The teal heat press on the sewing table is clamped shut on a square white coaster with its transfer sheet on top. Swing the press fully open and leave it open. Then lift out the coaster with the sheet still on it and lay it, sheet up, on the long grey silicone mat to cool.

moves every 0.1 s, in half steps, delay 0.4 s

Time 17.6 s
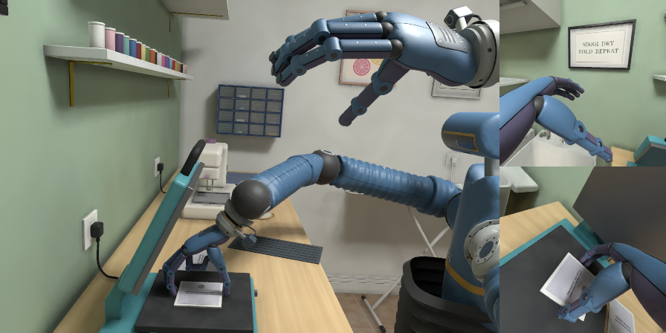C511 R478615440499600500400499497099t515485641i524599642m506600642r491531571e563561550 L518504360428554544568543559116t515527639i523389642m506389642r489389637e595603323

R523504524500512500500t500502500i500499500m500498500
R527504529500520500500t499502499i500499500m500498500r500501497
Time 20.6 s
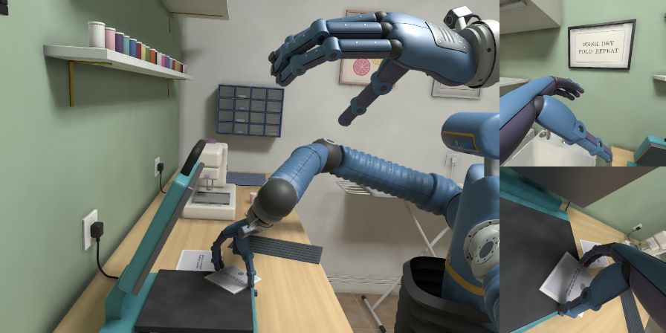C511 R496613459500600500427500568093t515488642i524595642m507597642r491532568e565552557 L518504360428554544568543559116t515527639i523389642m506389642r489389637e595603323

Ri500502500
hold
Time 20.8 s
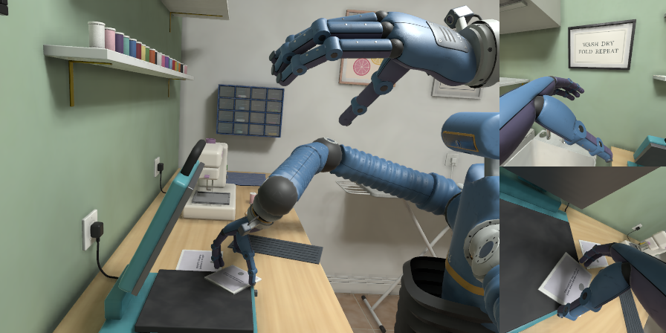C511 R497612459500600500427500569099t515485642i524599642m507600642r491532569e565552557 L519504360428554544568543559116t515527639i523389642m506389642r489389637e595603323

R506496506
R512496518500498500500
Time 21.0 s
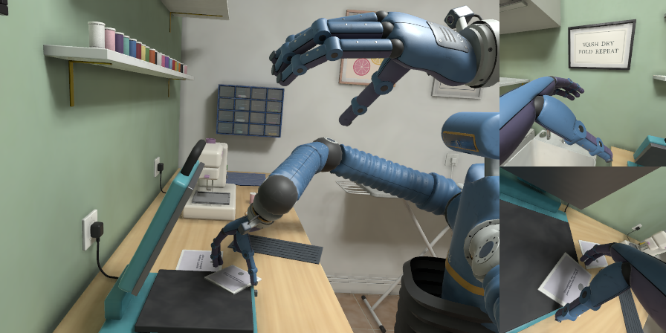C511 R497612459500600500427500569110t515480641i524605642m506605642r491531570e565552557 L519504360428554544568543559116t515527639i523389642m506389642r489389637e595603323

R517500526500496500500
R515506524
R510514516500498500500
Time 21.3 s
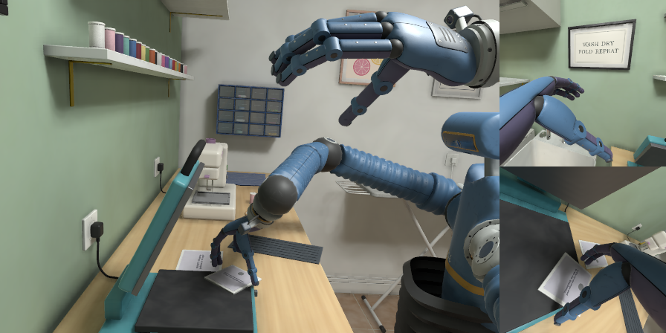C511 R497612459500600500427500569115t515477640i524607642m506607642r491531570e565552557 L518504360428554544568543559116t515527639i523389642m506389642r489389637e595603323

R506518508
R504516502
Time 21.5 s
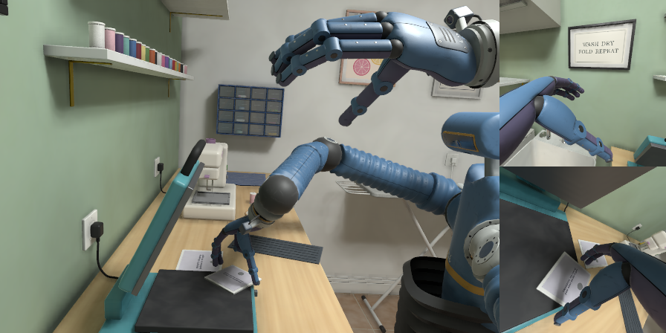C511 R498612460500600500427500568115t515477640i524607642m506607642r491531570e566551559 L518504360428554544568543559116t515527639i523389642m506389642r489389637e595603323

hold
hold
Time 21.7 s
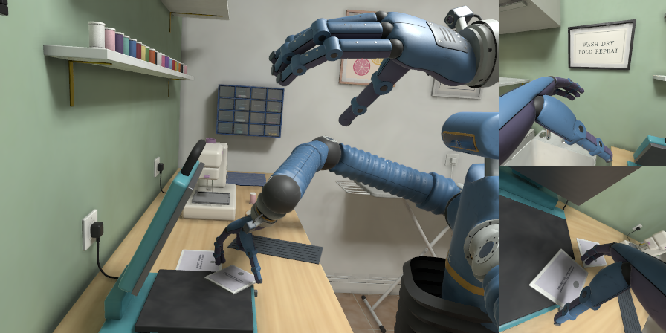C511 R499613463500600500426500567115t515477640i524607642m506607642r491531570e566551562 L519504360428554544568543559116t515527639i523389642m506389642r489389637e595603323

hold
Rt500505501i500496500m500496500
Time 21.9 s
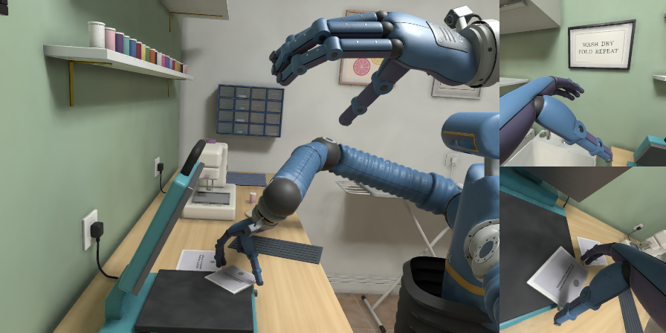C511 R499615464500600500426500567115t515477640i524607642m506607642r491531570e565552563 L519504360428554544568543559116t515527639i523389642m506389642r489389637e595603323

R502496502t500507501i500494500m500494500
Ri500494500
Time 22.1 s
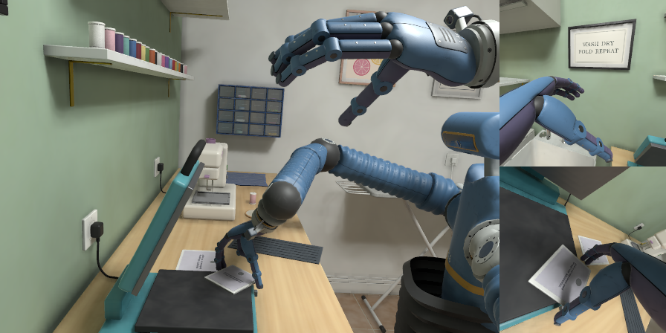C511 R499616464500600500426500567115t515477640i524607642m506607642r491531570e565553563 L518504360428554544568543559116t515527639i523389642m506389642r489389637e595603323

Rt500505500i500494500m500494500
Rt500505501i500494500m500495500
Rt500504502i500494500m500495500
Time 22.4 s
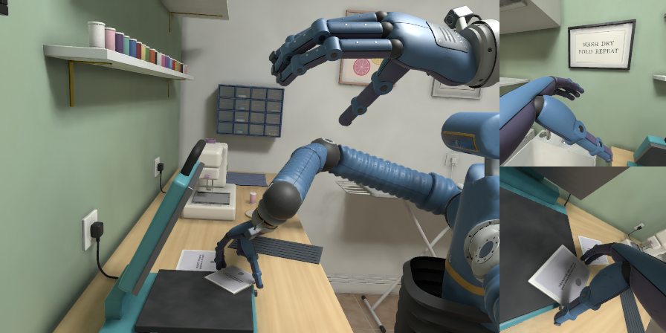C511 R499616464500600500426500567113t515478641i524606642m506606642r491531570e565553563 L518504360428554544568543559116t515527639i523389642m506389642r489389637e595603323

Rt500502502i500499500m500500501
Rt500508501i499496501m500497500r500500499
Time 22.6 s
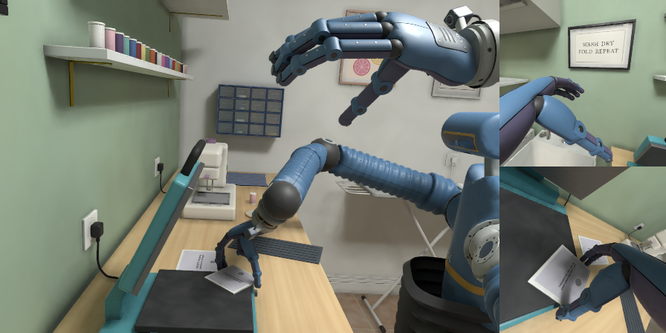C511 R499616464500600500426500567102t515483641i524600642m506601642r491531570e565553563 L518504360428554544568543559116t515527639i523389642m506389642r489389637e595603323

Rt500516502i499493501m500494500r500501497
Rt500521502i499489501m500490500r500500496
R502490502t501519502m500490499r500500496
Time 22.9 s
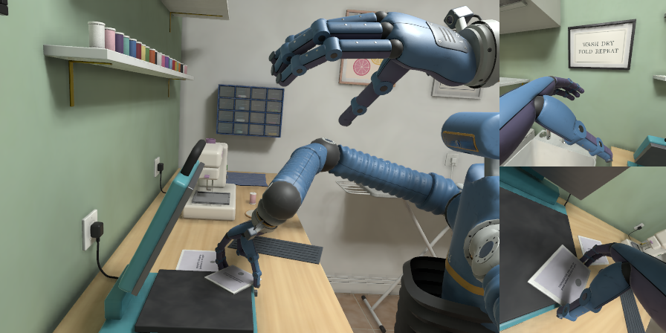C511 R499616464500600500426500567098t515485642i524597642m506598642r491531570e565553563 L518504360428554544568543559116t515527639i523389642m506389642r489389637e595603323

R504472502r500501496
R508458514500498500500m500490499r500501496
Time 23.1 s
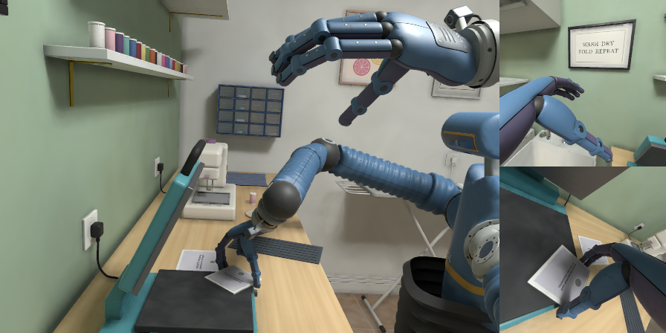C511 R499616464500600500426500567098t515485642i524597642m506598642r491531570e565553563 L518504360428554544568543559116t515527639i523389642m506389642r489389637e595603323

R517452540500494500500r500501497e507484534
R525462567502490500500r500501497e509488564
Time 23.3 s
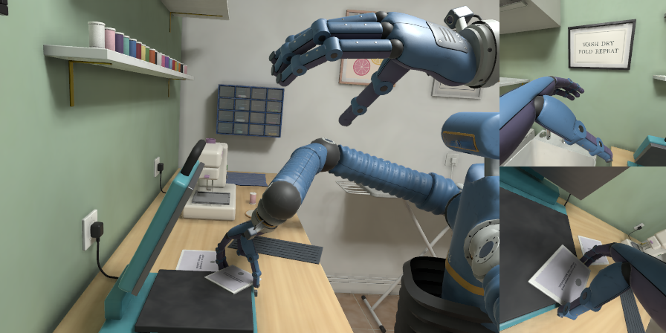C511 R499616464500600500426500567095t514487642i524597642m506598642r491532567e565553563 L518504360428554544568543559116t515527639i523389642m506389642r489389637e595603323

R534478589502486500500r500501497
R538494599502486498500
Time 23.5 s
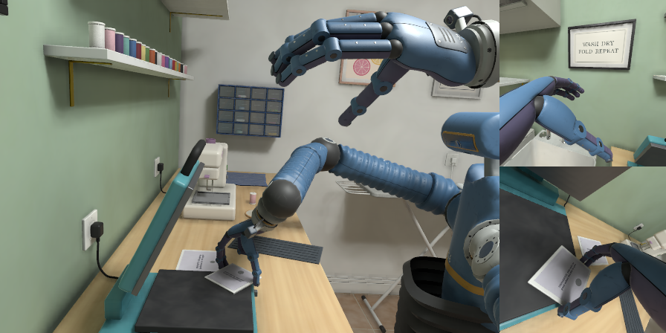C511 R499614464500600500426500567095t515487642i524597642m506597642r491532565e566552563 L518504360428554544568543559116t515527639i523389642m506389642r489389637e595603323

R538498603504486498500r500501497
R540498601504484498500
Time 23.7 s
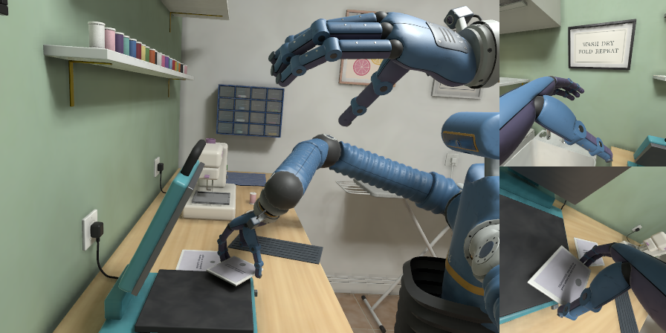C511 R501610467500600500424500566095t515487642i524597642m506597642r491533563e567549567 L518504360428553544568543559116t515527639i523389642m506389642r489389637e594603323

R540498601504484498500
R540498603502486496500r500502499
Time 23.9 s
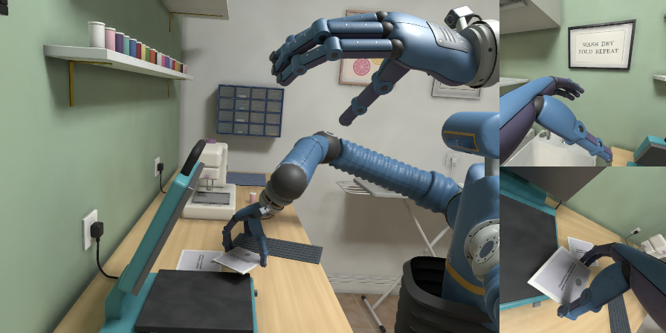C511 R504608476500600501421499562095t515487642i524597642m506597642r491533561e568548577 L519504360428554544568543559116t515527639i523389642m506389642r489389637e594603323

R540500603502486496500
R540500603504484498500
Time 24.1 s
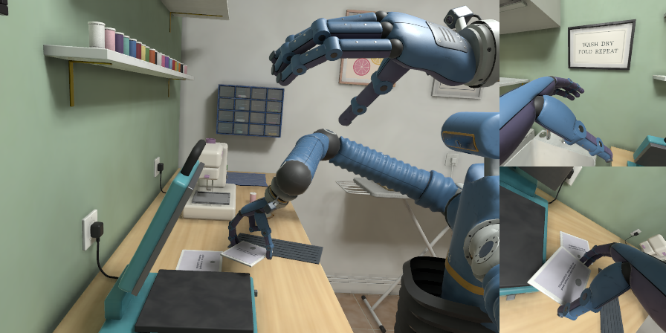C511 R507608486500600502418499558095t515487642i524597642m506597642r491534559e571547589 L519504361428554544568543559116t515527639i523389642m506389642r489389637e594603323

R540498603504484498500
R540498603504484498500
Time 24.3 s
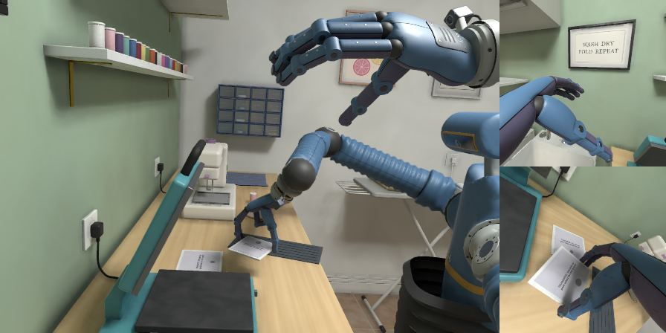C511 R511608497501600504415499553095t515487642i524597642m506597642r491534558e575546600 L518504360428553544568543559116t515527639i523389642m506389642r489389637e594604323

R540498603502486498500
R540502601502486498500
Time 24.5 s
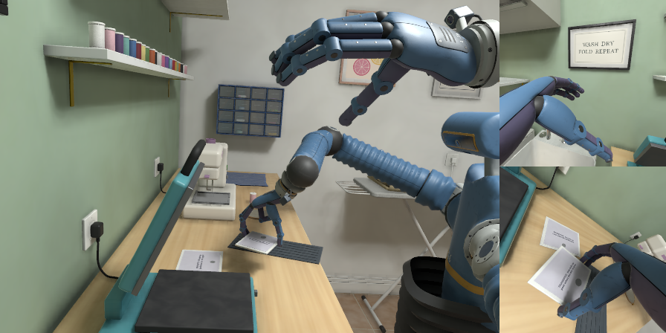C511 R515608508502600504412499548095t515487642i524597642m506597642r491536557e579547611 L518504360428553544568543559116t515527639i523389642m506389642r489389637e594604323

R538510597502486496500
R534524585504488498500
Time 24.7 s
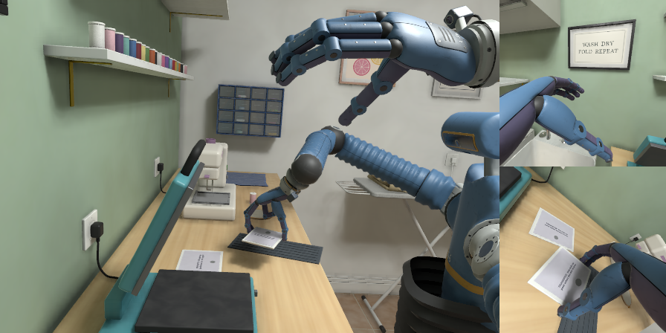C511 R519608518502600506410499543095t515487642i524597642m506597642r491536557e585547622 L518504360428553544568543559116t515527639i523389642m506389642r489389637e594604323

R523544562502490498500
R515554536
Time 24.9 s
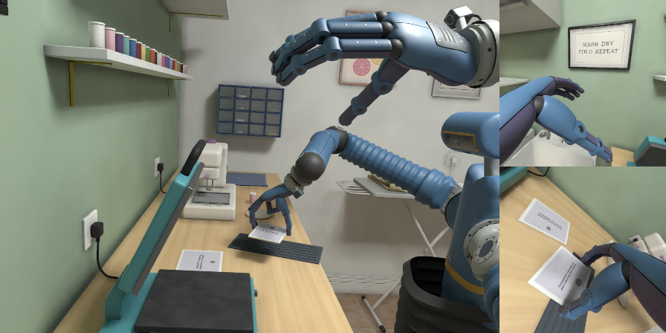C511 R523609529502600507407499538095t515487642i524597642m506597642r491536557e592548632 L519504360428553544568543559116t515527639i523389642m506389642r489389637e594604323

R506550516
R504532504502500500500
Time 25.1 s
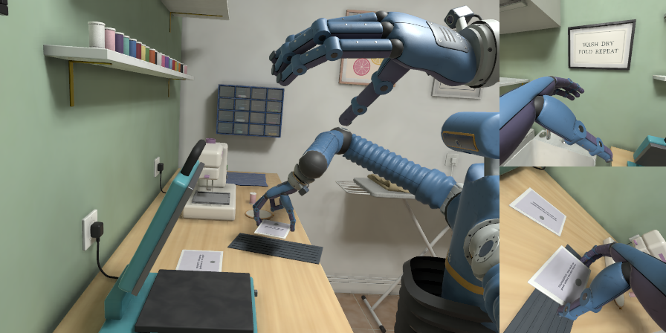C511 R527610539502600508406500533095t515487642i524597642m506597642r491536557e599550642 L519504360428553544568543559116t515527639i523389642m506389642r489389637e594604323

hold
R504500502
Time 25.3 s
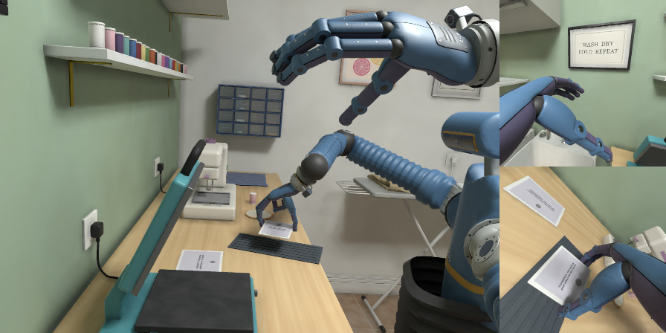C511 R530614546502600509404500529095t515487642i524597642m506597642r491536557e604553648 L519504360428553544568543559116t515527639i523389642m506389642r489389637e594604323

hold
hold
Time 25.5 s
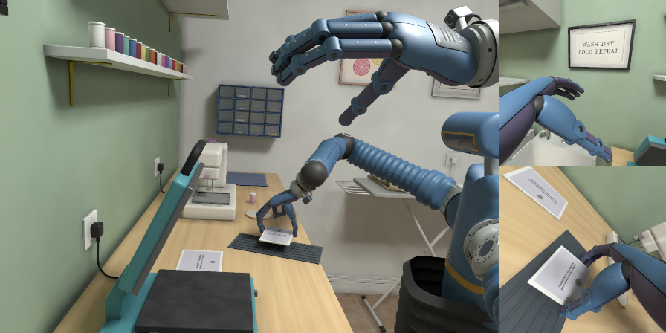C511 R530620548503600509404500529095t515487642i524597642m506597642r491536557e604557650 L518504360428554544568543559116t515527639i523389642m506389642r489389637e594604323

hold
hold
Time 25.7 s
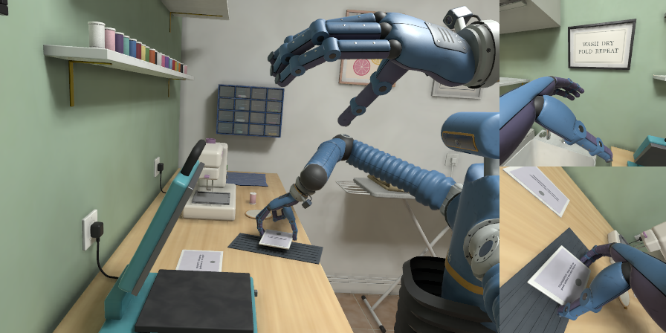C511 R530622548503600509404500529095t515487642i524597642m506597642r491536557e604557650 L518505360428554544568543559116t515527639i523389642m506389642r489389637e594604323

hold
R500496498
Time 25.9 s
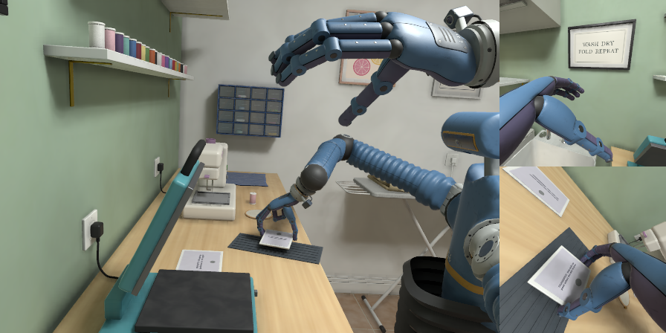C511 R531622548503600509404500529095t515487642i524597642m506597642r491536557e604557650 L518504360428554544568543559116t515527639i523389642m506389642r489389637e594604323

hold
R502498500
hold
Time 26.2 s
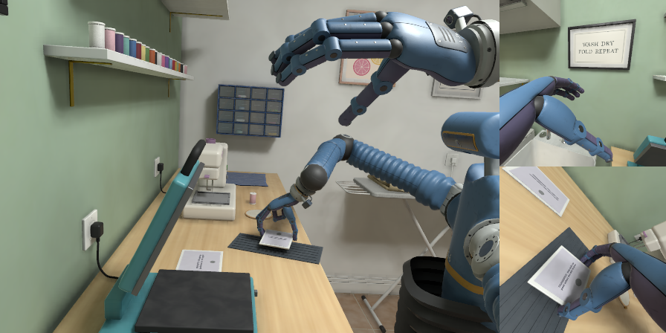C511 R531622548503600509404500529095t515487642i524597642m506597642r491536557e604557650 L518504360428554544568543559116t515527639i523389642m506389642r489389637e594604323

hold
R502504502
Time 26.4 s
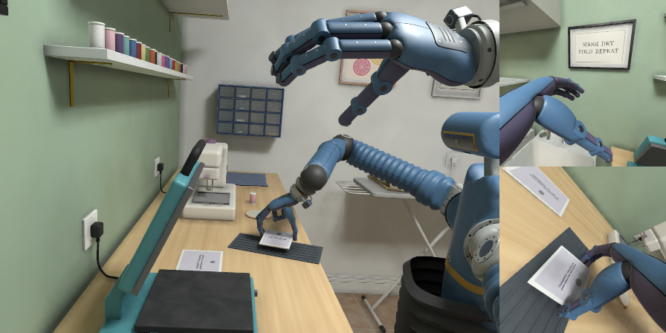C511 R530622548503600509404500529095t515487642i524597642m506597642r491536557e604557650 L518504360428554544568543559116t515527639i523389642m506389642r489389637e594604323

R502514500
R504520500
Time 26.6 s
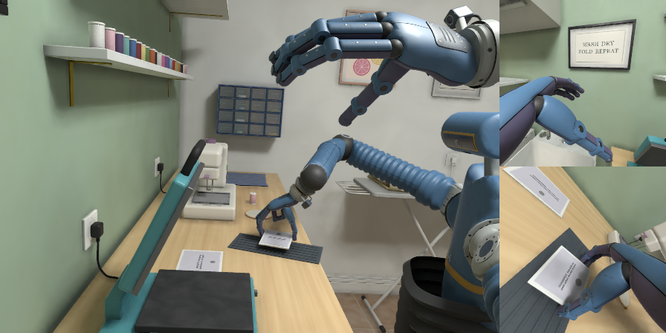C511 R530622548503600509404500529095t515487642i524597642m506597642r491536557e604557649 L518504360428554544568543559116t515527639i523389642m506389642r489389637e594604323

R504518500
R502510502
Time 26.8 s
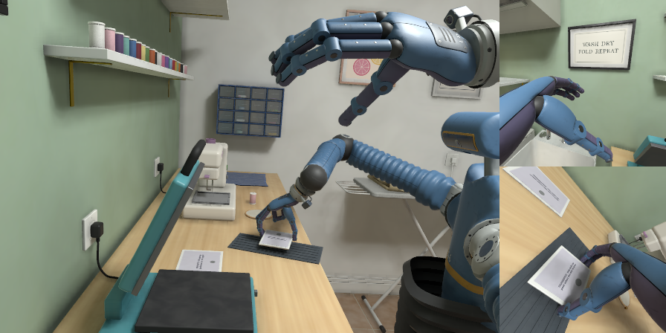C511 R530622548503600509404500529095t515487642i524597642m506597642r491536557e604557650 L518504360428554544568543559116t515527639i523389642m506389642r489389637e594604323

hold
hold
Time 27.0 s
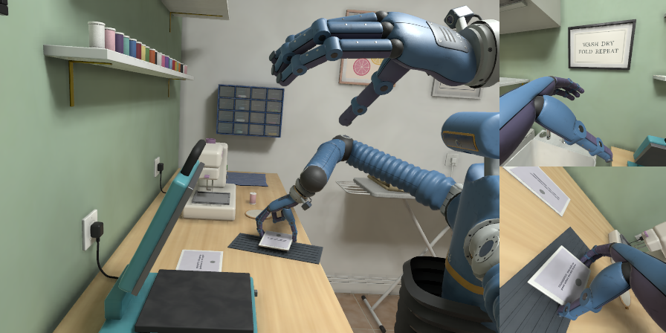C511 R530624548503600509404500529095t515487642i524597642m506597642r491536557e603558650 L519504360428554544568543559116t515527639i523389642m506389642r489389637e594604323

hold
R502500502t502514502i500492500m499493500
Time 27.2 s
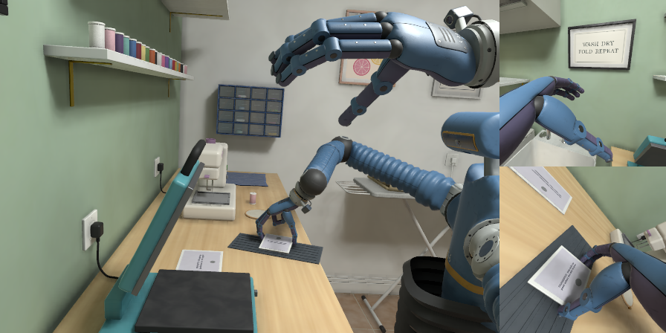C511 R531626548503600509404500529095t515487642i524597642m506597642r491536557e603560650 L518504360428554544568543559116t515527639i523389642m506389642r489389637e594604323

Rt501505501i500497500m500498500
Rt499500500i500501500m500501500
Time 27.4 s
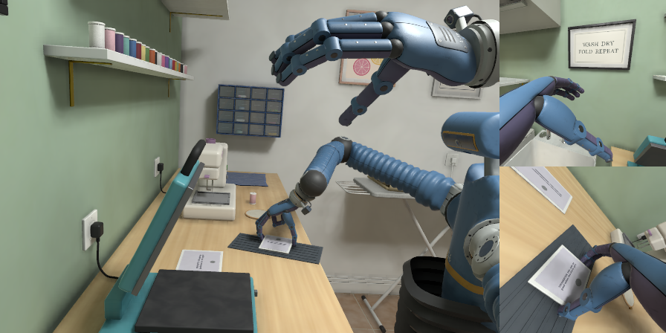C511 R530627548503600509404500529095t515487642i524597642m506597642r491536557e603560650 L518504360428554544568543559116t515527639i523389642m506389642r489389637e594604323

Rt499500500
Rt499500500i500502500m500501500
R502496502t500500501m500501500
R502484502t500498501i500505500m500503500
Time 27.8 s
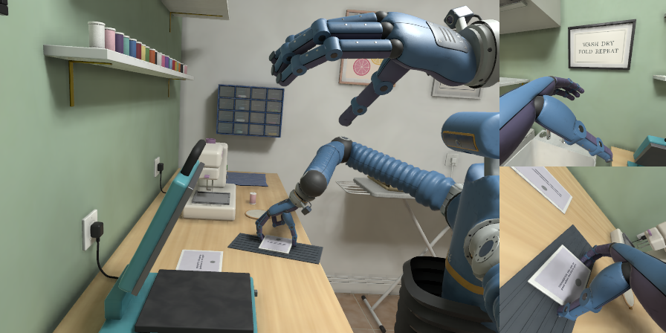C511 R530627548502600509404500529096t515486642i524597642m506597642r491536557e603560650 L518504360428554544568543559116t515527639i523389642m506389642r489389637e594604323

R504466500498500500500t501495500i500509500m500507500r500498504
R510444500498500506500t501491497i500510500m500510500r500496507
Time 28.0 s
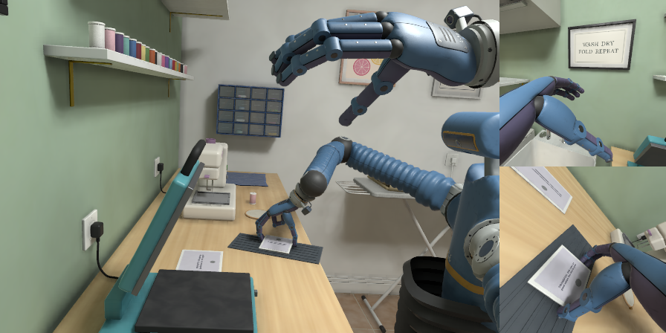C511 R530627548502600509404499529098t514485641i524597642m506598642r491536557e603560650 L519504360428554544568543559116t515527639i523389642m506389642r489389637e594604323

R520430502496500512500t501492497i500509500m500510500r500497509
R534426505494498522500t500494498m500506500r500498508
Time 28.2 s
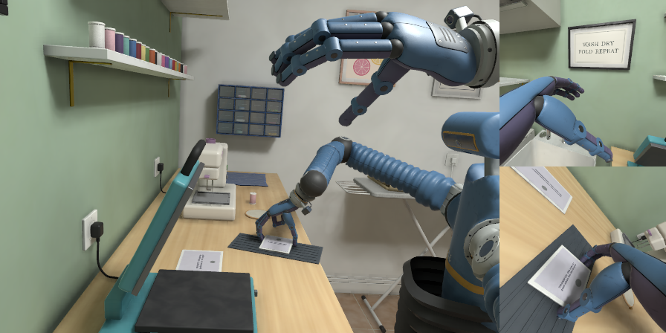C511 R530627548502600509404500529099t514484641i524598642m506598642r491536557e603560650 L518504360428554544568543559116t515527639i523389642m506389642r489389637e594604323

R542428507493498528500i500502500r500499506e545474529
R546430505493498532500
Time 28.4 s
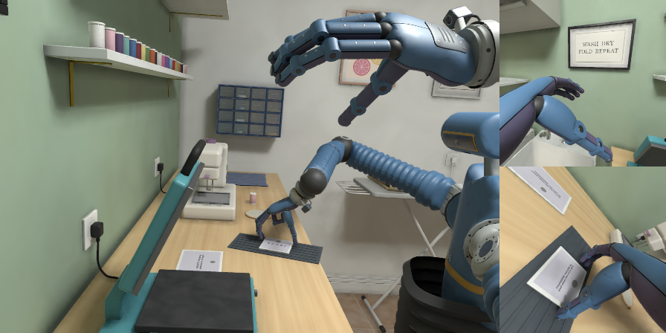C511 R530624548503600509404500529105t514482642i524602642m506601642r491536558e604559650 L518504360428554544568543559116t515527639i523389642m506389642r489389637e594604323

R546434503491500532500
R542442503493500528500r500500501
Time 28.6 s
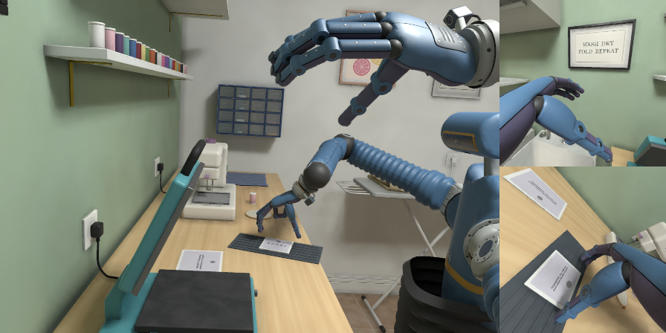C511 R532617548498600508404496529116t515476640i524609642m506609642r491532564e606556651 L518504360428554544568543559116t515527639i523389642m506389642r489389637e594604323

R536450503493498524500
R528462501494498518500
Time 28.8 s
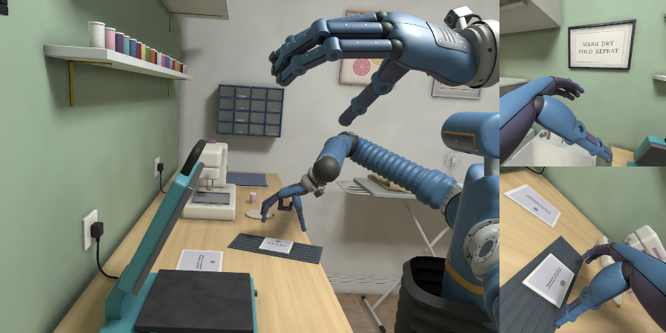C511 R535610548488599505405487528116t515473639i524611642m506611642r491532569e611553655 L519504360428554544568543559116t515527639i523389642m506389642r489389637e594604323

R520474504496500512500
R510484502
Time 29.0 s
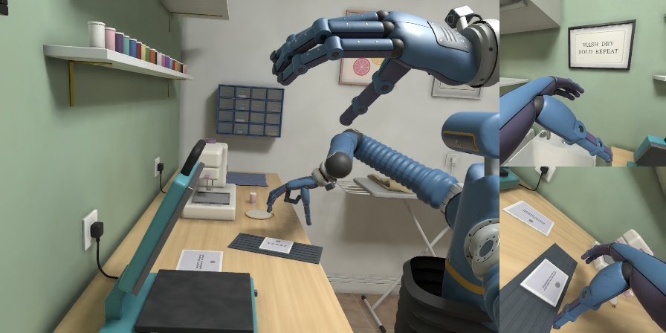C511 R539603548477597502407477528116t515473639i524611642m506611642r491531570e616551658 L519504360428553544568543559116t515527639i523389642m506389642r489389637e594604323

R504492500500500502500
hold
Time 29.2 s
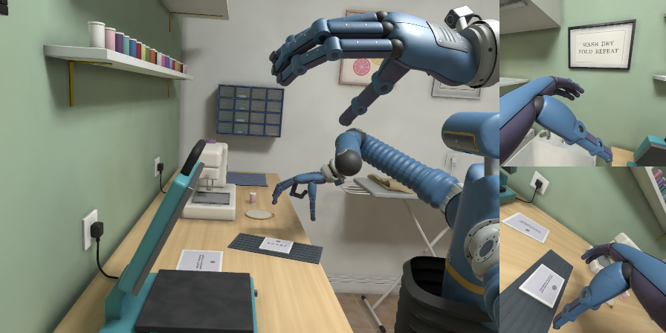C511 R542598548468595500409469528116t515473639i524611642m506611642r491531570e620551660 L519504360428554544568543559116t515527639i523389642m506389642r489389637e594604323

R504498502
R504498502
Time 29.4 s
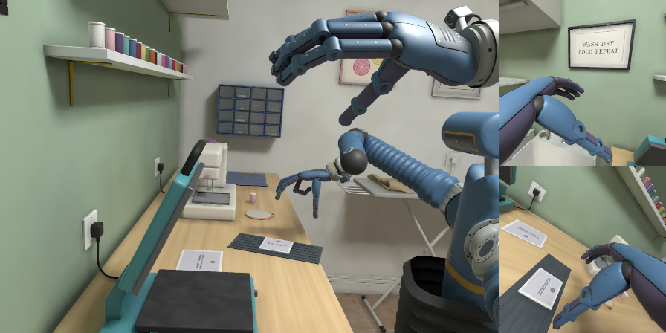C511 R544595549463593499411465529116t515473639i524611642m506611642r491532570e622551661 L518504360428554544568543559116t515527639i523389642m506389642r489389637e594604323

hold
hold
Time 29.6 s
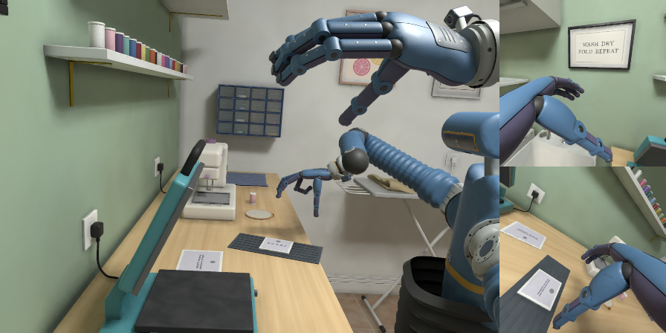C511 R544595548463593499411465529116t515473639i524611642m506611642r491532570e622550661 L518504360428554544568543559116t515527639i523389642m506389642r489389637e594604323

hold
hold
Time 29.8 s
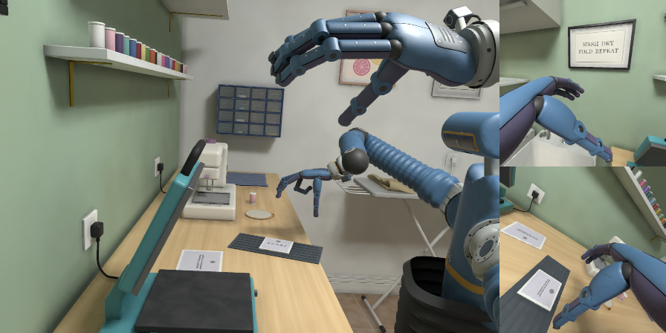C511 R544595548463593499411465529116t515473639i524611642m506611642r491532570e622550662 L518504360428554544568543559116t515527639i523389642m506389642r489389637e594604323

hold
hold
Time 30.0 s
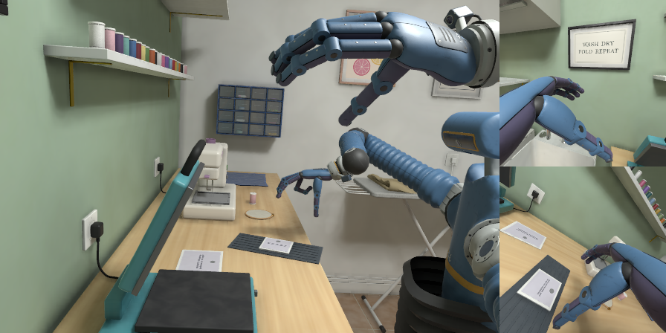C511 R544595548463593499411465529116t515473639i524611642m506611642r491532570e622550662 L518504360428554544568543559116t515527639i523389642m506389642r489389637e594604323

hold
hold
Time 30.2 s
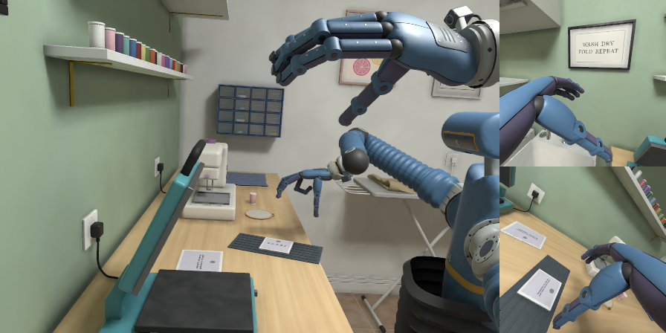C511 R544595548463593499411465529116t515473639i524611642m506611642r491532570e622550662 L518504360428554544568543559116t515527639i523389642m506389642r489389637e594604323

hold
hold
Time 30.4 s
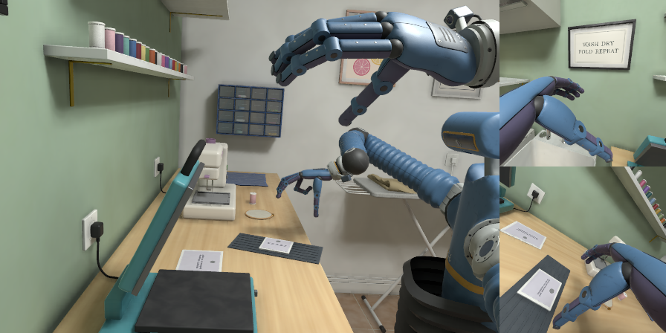C511 R544595548463593499411465529116t515473639i524611642m506611642r491532570e622550662 L518504360428554544568543559116t515527639i523389642m506389642r489389637e594604323

hold
hold
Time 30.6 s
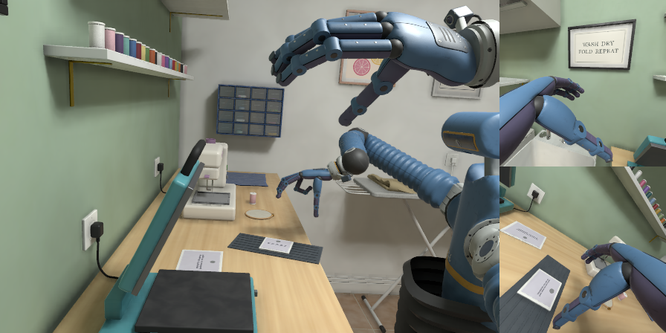C511 R544595548463593499411465529116t515473639i524611642m506611642r491532570e622550662 L518504360428554544568543559116t515527639i523389642m506389642r489389637e594604323

done
